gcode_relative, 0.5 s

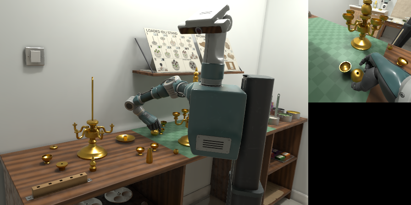R 356 -636 47, -20 -45 -87, -91 41 0, 42, tips 15 8 125, 15 85 126, 6 44 74, -10 40 66, -21 39 60. Base. Camera 75 851 534, 19 -96 -21, -98 -20 5

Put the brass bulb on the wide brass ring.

G91 G1 X0.0 Y-0.7 Z-15.8 A0.0 B0.0 C0.0 S36.1
M100 (thumb) 0.1 1.8 -0.1
M100 (index) 0.2 -1.7 -0.1
M100 (middle) 0.0 0.0 0.9
M100 (little) -0.3 1.1 -0.1
